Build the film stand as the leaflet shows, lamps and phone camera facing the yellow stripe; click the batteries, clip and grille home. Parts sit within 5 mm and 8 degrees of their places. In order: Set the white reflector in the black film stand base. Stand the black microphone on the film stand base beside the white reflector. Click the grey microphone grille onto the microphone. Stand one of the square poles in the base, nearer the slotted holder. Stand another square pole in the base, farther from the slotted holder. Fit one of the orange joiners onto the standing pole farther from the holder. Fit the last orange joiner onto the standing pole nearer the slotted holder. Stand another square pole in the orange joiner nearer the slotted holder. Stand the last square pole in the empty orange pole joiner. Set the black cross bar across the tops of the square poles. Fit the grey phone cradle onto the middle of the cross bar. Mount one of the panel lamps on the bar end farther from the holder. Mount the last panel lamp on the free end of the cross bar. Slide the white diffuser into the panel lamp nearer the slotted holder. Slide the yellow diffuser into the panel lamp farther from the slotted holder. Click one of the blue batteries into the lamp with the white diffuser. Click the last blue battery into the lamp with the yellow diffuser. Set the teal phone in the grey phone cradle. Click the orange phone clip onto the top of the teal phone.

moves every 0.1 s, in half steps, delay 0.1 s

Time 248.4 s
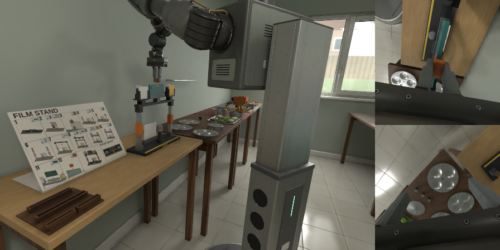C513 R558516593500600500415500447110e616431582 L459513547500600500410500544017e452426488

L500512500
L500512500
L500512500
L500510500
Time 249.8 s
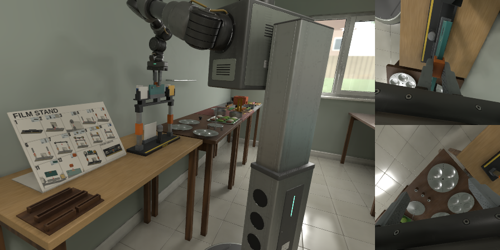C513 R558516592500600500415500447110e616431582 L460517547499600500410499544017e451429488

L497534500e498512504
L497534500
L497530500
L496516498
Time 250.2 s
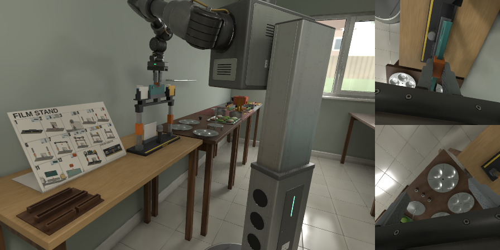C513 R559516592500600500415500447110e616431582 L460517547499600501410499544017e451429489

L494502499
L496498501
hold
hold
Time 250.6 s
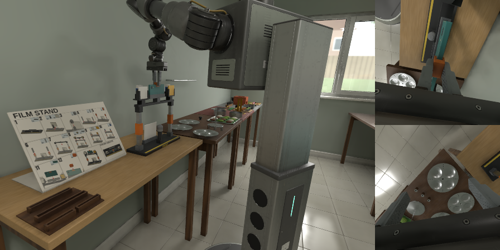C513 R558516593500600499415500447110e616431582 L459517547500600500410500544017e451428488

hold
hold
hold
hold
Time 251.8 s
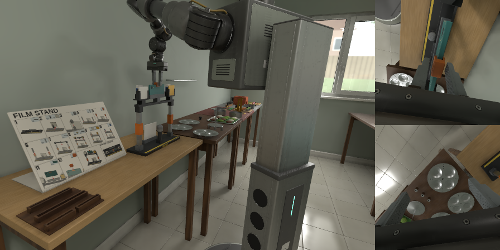C513 R558516592500600500415500447110e616431582 L460517547500600500410500544030e451428488

L500490500
L499480498
L496464493
L492448484500500500530
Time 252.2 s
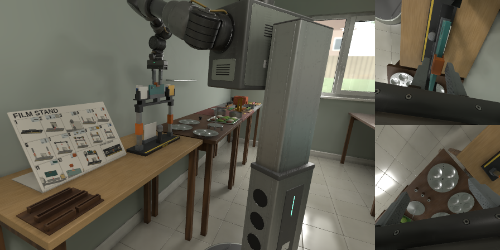C513 R558516593500600500415500447110e616431582 L459514547500600500410500544030e452426487

L486434470
L477426457
L471426443
L466430437e484450435
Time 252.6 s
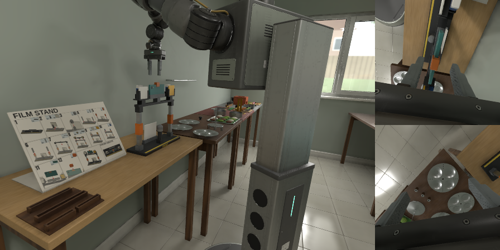C513 R558516592500600500415500447110e616431582 L454497537500600500410500544060e449417477

L470442442
L473450449e495460447
L482466466e502468462
L488478479e506474476
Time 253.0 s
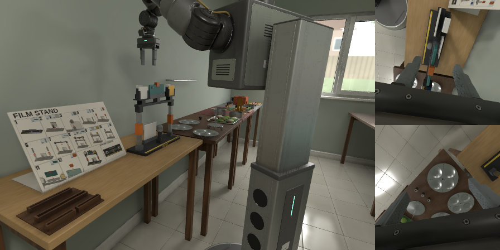C513 R558516592500600500415500447110e616431582 L449489528500600500410500544060e447409466

L494490490
hold
hold
hold
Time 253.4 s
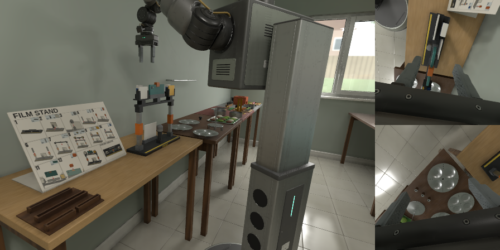C513 R558516593500600500415500447110e616431582 L448487527500600500410500544060e448407465

hold
hold
hold
hold
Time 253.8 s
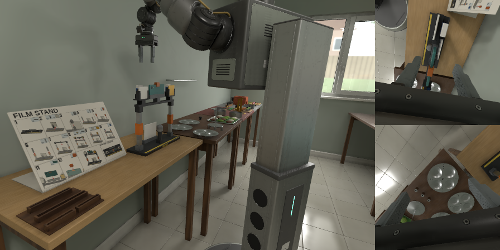C513 R558516592500600500415500447110e616431582 L449487527500600500410500544060e448407465

hold
hold
hold
hold
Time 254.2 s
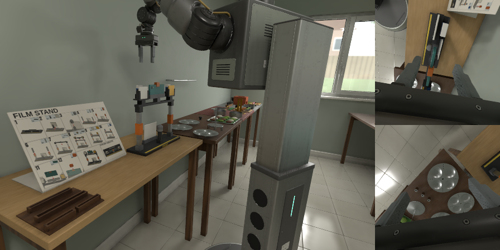C513 R558516592500600500415500447110e616431582 L449487527500600500410500544060e448407465

done
